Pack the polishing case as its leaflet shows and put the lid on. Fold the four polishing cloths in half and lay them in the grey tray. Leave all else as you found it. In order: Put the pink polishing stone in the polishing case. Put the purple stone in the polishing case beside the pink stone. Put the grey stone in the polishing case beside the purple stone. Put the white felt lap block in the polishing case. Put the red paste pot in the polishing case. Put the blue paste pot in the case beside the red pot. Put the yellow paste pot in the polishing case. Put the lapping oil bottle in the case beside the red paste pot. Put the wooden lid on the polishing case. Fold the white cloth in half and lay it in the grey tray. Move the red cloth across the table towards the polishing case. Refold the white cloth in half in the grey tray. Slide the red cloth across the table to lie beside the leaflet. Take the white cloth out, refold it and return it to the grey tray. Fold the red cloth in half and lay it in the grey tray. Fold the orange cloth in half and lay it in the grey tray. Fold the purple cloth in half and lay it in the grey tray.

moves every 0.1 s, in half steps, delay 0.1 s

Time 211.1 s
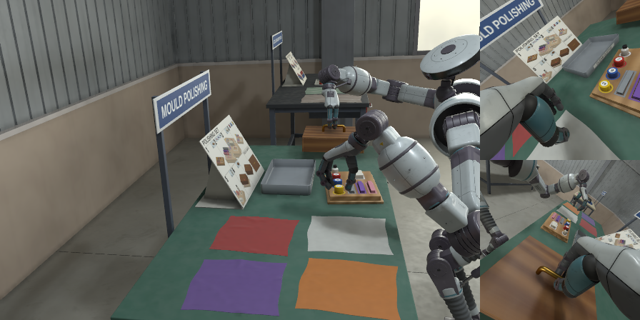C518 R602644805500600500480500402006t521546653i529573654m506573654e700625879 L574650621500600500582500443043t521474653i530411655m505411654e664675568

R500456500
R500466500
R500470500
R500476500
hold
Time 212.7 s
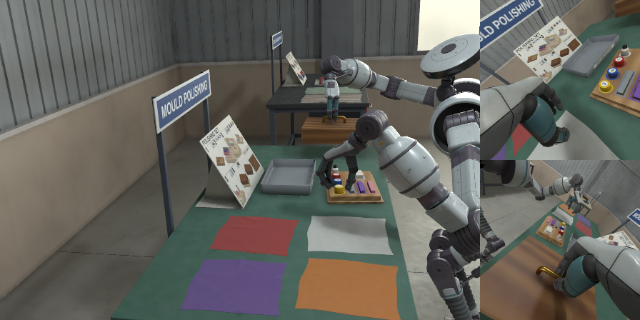C518 R602634801500600499475500403006t521546653i529573654m506573654e697619878 L574649621500600500582500443043t521474653i530411655m505411654e664674568

R499490443500520500500
R497490434499522502500
R498492430500524503500
R498492426500526503500e484474491
R499494424500528500500
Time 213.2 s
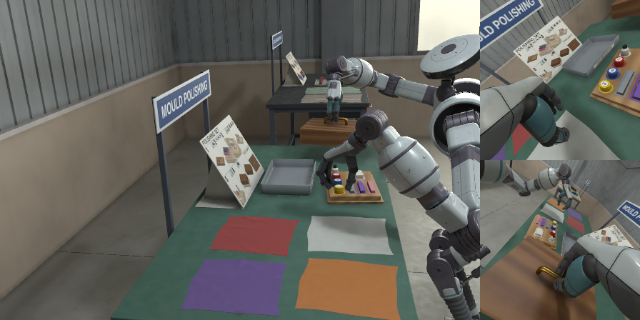C518 R601632787500600500458500409006t521546653i529573654m506573654e693616876 L574649621500600500582500443043t521474653i530411655m505411654e664674568

R499496424499528502500
R498496426499528502500
R497498424499528502500e469470481
R497496424499528502500e466462476
R499496424499526502500
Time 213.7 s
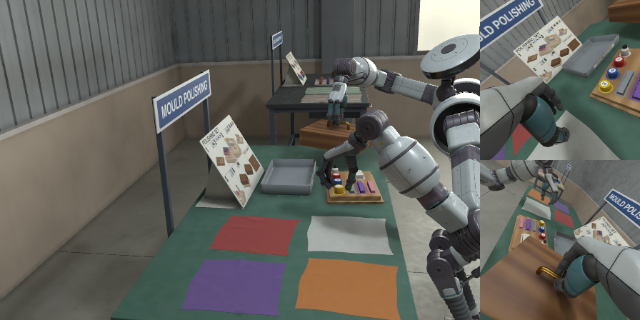C518 R601632768500600500438500422006t521546653i529573654m506573654e687609872 L574649621500600500582500443043t521474653i530411655m505411654e664674568

R499494424499526502500
R498498426499528502500
R497496424500528503500e455460463
R498496426500528503500e452458457
R499496424502526501500e448454449
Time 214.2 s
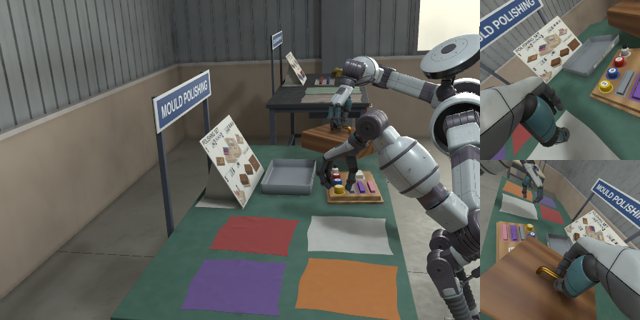C518 R600632749500600500421500438006t521546653i529573654m506573654e676600864 L574649621500600500582500443043t521474653i530411655m505411654e664674568

R498498426500526500500e449456447
R497494424499528502500
R498494426499528502500
R499496424500528503500
R497498424502526501500
